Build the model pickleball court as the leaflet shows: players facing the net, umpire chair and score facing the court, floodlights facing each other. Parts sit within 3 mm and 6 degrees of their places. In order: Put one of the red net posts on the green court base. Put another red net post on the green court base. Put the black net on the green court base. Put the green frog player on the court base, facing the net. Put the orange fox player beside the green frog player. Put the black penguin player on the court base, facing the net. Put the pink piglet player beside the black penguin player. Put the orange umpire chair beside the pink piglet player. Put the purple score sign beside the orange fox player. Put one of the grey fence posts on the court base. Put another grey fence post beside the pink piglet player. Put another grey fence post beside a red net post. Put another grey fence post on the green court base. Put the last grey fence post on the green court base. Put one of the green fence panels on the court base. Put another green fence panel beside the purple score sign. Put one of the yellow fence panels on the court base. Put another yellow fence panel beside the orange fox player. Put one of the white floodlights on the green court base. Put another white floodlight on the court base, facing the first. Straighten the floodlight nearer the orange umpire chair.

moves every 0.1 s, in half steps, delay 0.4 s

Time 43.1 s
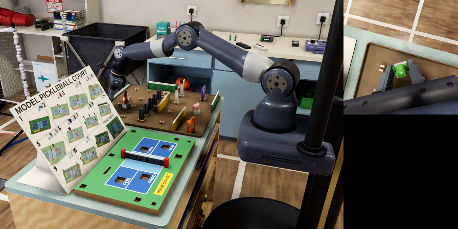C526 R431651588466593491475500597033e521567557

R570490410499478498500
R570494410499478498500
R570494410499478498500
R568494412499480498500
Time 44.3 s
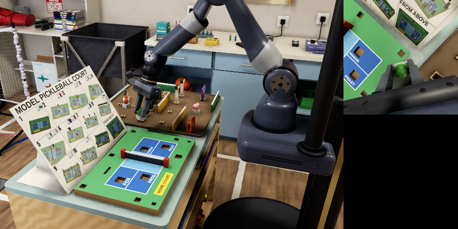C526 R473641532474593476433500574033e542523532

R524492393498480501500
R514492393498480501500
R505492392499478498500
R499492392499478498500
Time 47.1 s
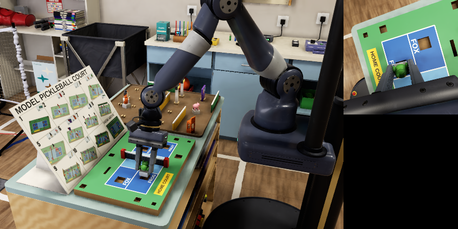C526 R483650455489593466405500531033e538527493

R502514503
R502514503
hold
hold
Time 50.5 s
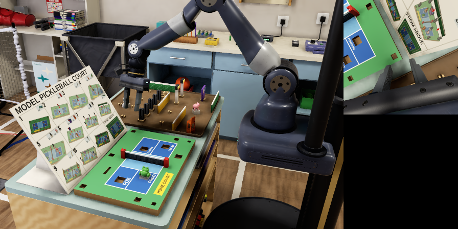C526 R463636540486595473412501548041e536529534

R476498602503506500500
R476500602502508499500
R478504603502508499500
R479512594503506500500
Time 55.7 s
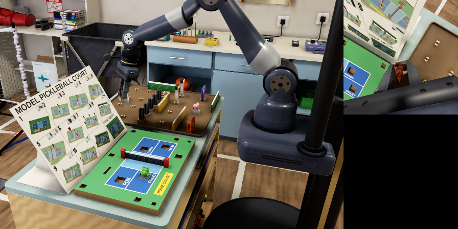C526 R454627544478597488454500589027e537527533

R512510395497526500500
R512510392498526501500
R514510393500526500500
R514508391500526500500
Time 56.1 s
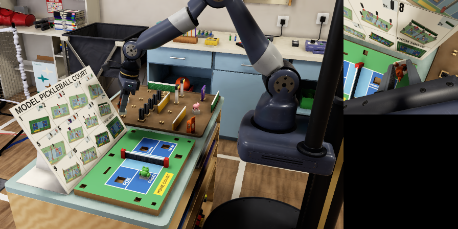C526 R457629520476597493472500596027e540523521

R512510392498526501500
R512510395498526501500
R514512393500526500500
R515520395499526498500
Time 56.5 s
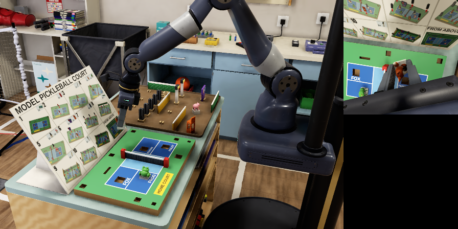C526 R459632496475597498492500600027e540523508

R512528397497526500500
R509542414498526501500
R509554427498524501500
R507554457500514500500
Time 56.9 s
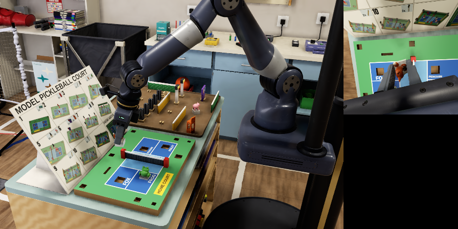C526 R462635472475597503511499599027e540525495

R504544482500508500500
R504526495
R502508499
hold
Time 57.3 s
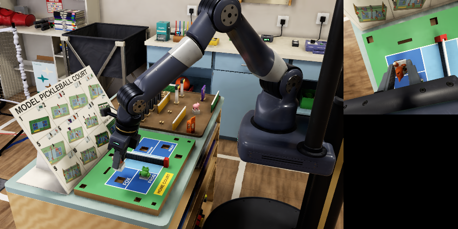C526 R464645454476597508529500596027e536534483

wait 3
R502498503
hold
R502498503
hold
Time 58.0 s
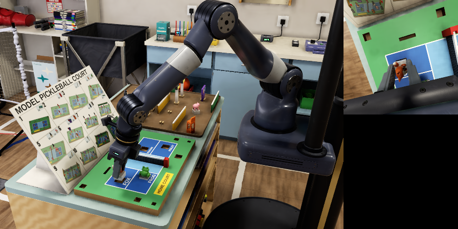C526 R464650453476597508531500595027e534538480

hold
R501502502498500501500
R501508502
R501512502
R503510500498500501500
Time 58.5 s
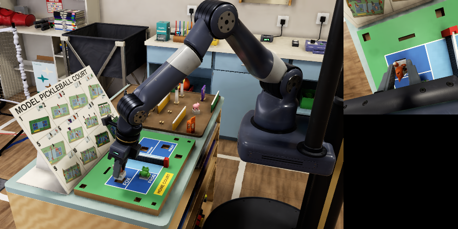C526 R464650453476597508531500595027e534538480

R503510500
R501510502
R501512502
R503512500
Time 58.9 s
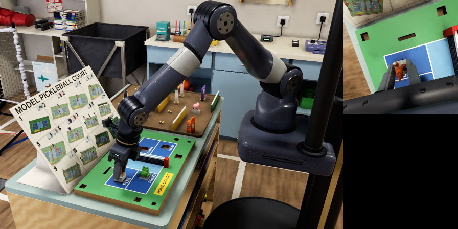C526 R464652453476597507531501595027e534539480

hold
R503500500
hold
hold
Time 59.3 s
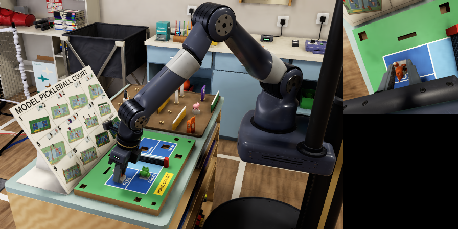C526 R464655453475597507531501595027e533540479

R502498503499500498511
hold
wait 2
R500484500
R500456500
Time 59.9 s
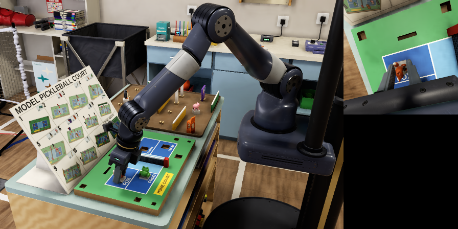C526 R464656453476597507531501595027e532540479

R501428502
R504408505
R502406522500490497503
R497414548499474493500
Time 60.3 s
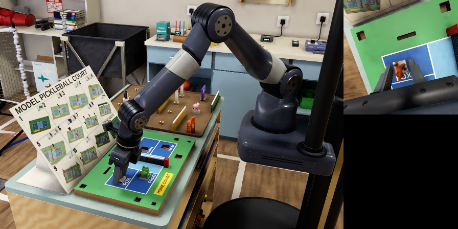C526 R464655453476597507531501595038e533540480

R495438575499464488500
R494462593499460488500
R492480605499460488500
R492492605500460487500
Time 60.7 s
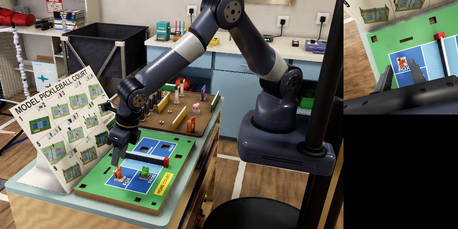C526 R464639454476597506530502595038e539530484

R494500606503460488500
R492502607504460489500
R493502609504460489500
R493500609504460489500
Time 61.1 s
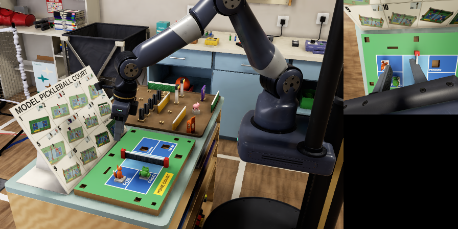C526 R462627474484599499500501600041e541524497

R492500607504460489500
R492500607505460491500
R492502610507460489500
R492500610508460491500
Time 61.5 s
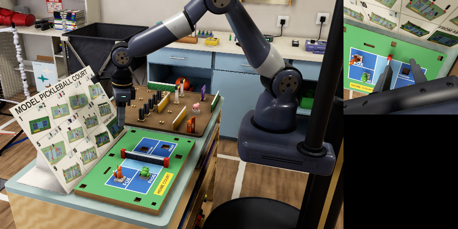C526 R460628497493600497470501595041e537526508

R492500610508460491500
R492500610509460493500
R491502609509460493500
R490500611511460494500
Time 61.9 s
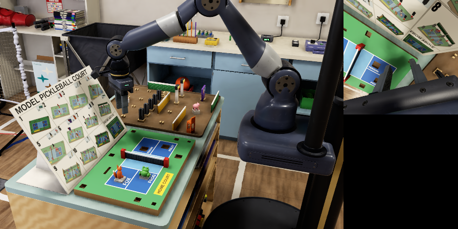C526 R458628521502600500443501582041e532530518

R490500611511460494500
R490500611512460496500
R489500613512460496500
R487500611512460496500
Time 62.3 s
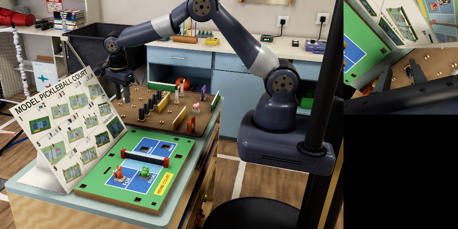C526 R456628544507599507421501561041e528536527

R487502611513460497500
R487502611513460500500
R487506611513458500500
R486514607513460500500
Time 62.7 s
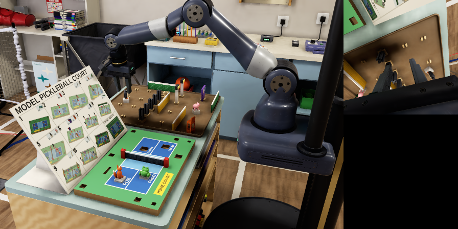C526 R453629569507598517406501535041e526542537

R486528599511462501500
R488542580510464503500
R492548555510472503500
R495548532507482502500
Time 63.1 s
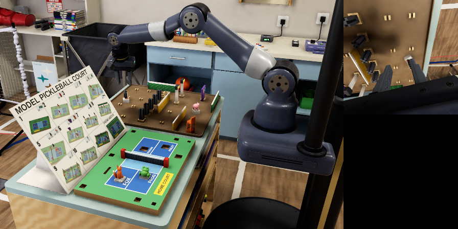C526 R450630593502596527400501505041e524550546

R499534511504492502500
R501516502
hold
hold
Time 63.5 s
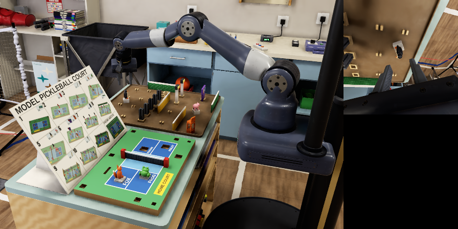C526 R447638611494594533402501479041e523558554

hold
hold
hold
R502498499
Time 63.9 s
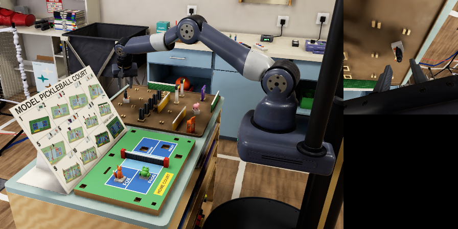C526 R447643613492593535403501476041e523561555

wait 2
R502524499500502500500
R504550499500504500500
R504562499
R503554500
R502536499
R500516500
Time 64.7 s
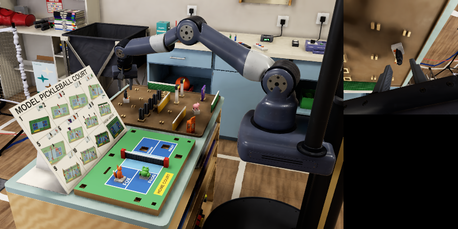C526 R447645613492593535403501477041e523561555

hold
hold
R503498500500500500460
hold
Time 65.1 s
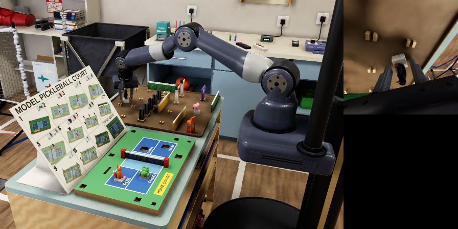C526 R447657612493593535403501478041e521568556

hold
hold
hold
hold
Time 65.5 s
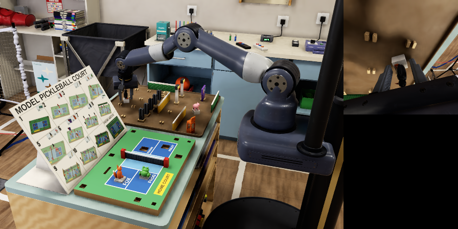C526 R447658613493593535403501478036e521568556

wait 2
R502470499
R502442496500502500500
R508422481498516501500
R515422461500530500500
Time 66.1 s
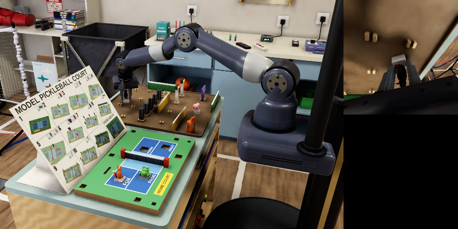C526 R447658613493593535403501478027e521568556

R521434436500542500500
R528454412500548500500
R534474400500552500500
R534486397500554500500
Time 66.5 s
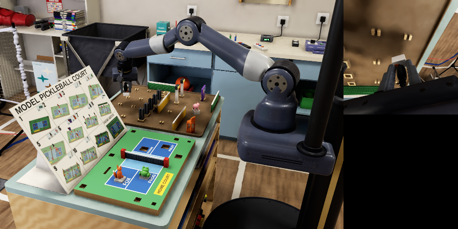C526 R448645610495594535401500486027e522562555

R534496397499552498500
R535498395499552498500
R535500395499554498500
R534500393500554500500
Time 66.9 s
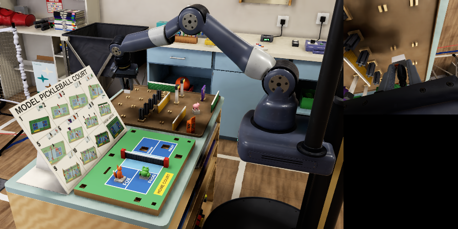C526 R454637591507593535402499522027e523550545

R534500393500554500500
R534500393497552500500
R534500393497552500500
R532500394499554498500
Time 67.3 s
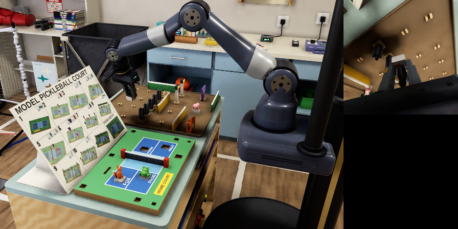C526 R460636572519593531415500553027e523544535

R531500393500554500500
R531500393498552501500
R531500393498552501500
R529504394497552500500
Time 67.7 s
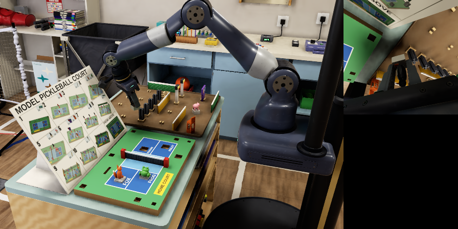C526 R468636546530593520447500585027e524541526

R529510394497554500500
R529520397498554501500
R524536410498550501500
R517548431498542501500
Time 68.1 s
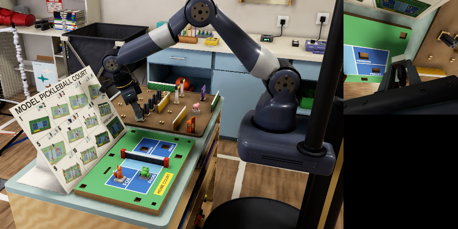C526 R474636523535593507483499599027e526537518

R511550459497528500500
R505542481500516500500
R502524493
R502506499
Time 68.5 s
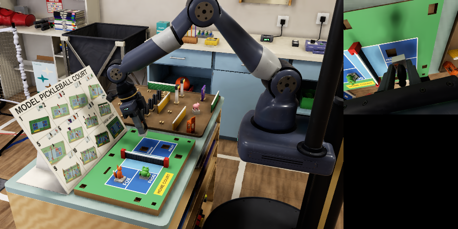C526 R480643502535593493521499598027e527536511

R501500502498500501500
hold
hold
hold
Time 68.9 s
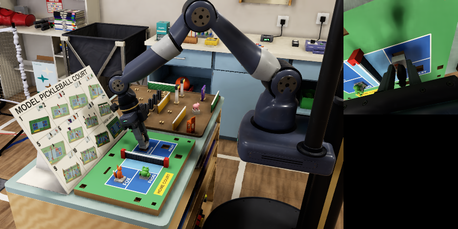C526 R480650497534593489531499595027e524539509

hold
R504498502
R502498503
hold
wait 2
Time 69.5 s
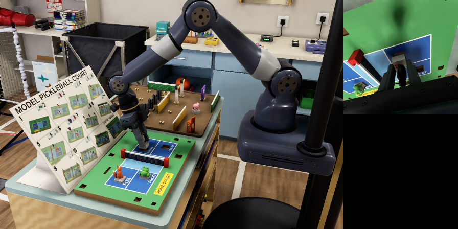C526 R480650497534593489532500595027e524539509

R503504500
R501508502
R500510500
R500508500
R503510500
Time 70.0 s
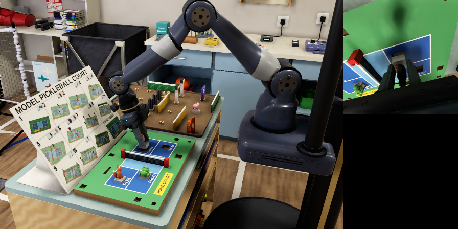C526 R480650498534593489532500595027e524539510

R503512500
R501512502
R501510502
hold
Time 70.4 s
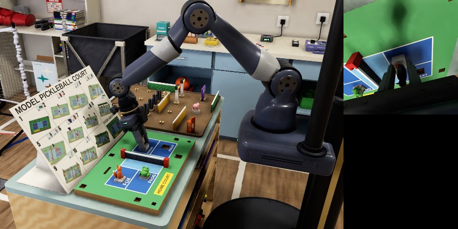C526 R480653498534593489531500595027e523541510

R501500502
hold
hold
R501500502501498502511
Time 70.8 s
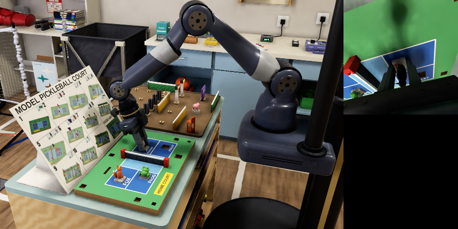C526 R480655498534593489531500595027e522542509

hold
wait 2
R503484500
R503456500
R505428506
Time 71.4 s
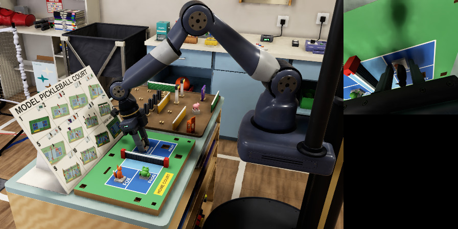C526 R480655498534593489531500595038e522542509

R510408513
R523418536500494503503
R541450567501486507500
R556478588503482510500
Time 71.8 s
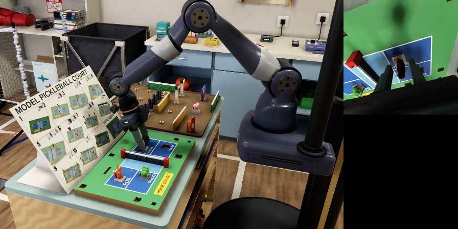C526 R480649498534594489531500595038e524540509

R559492596503480510500
R560500597503480510500
R559504599501480512500
R558504594501480512500
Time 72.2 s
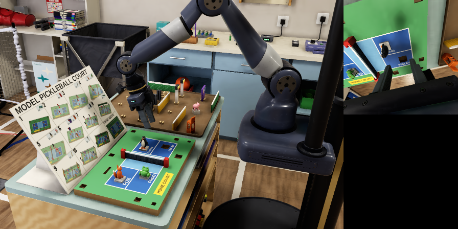C526 R487635508531595492524501597041e534528513

R559506596501480512500
R558506594501480512500
R558506597501480512500
R558506594501480512500
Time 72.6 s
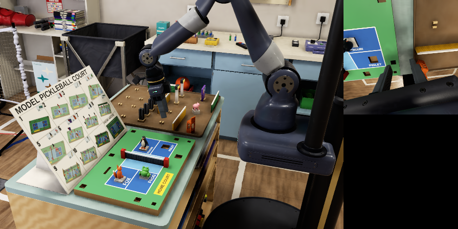C526 R499636529523597497510501600041e544520522

R558506594501480512500
R557506593500480510500
R556510596499480511500
R554516590499482511500
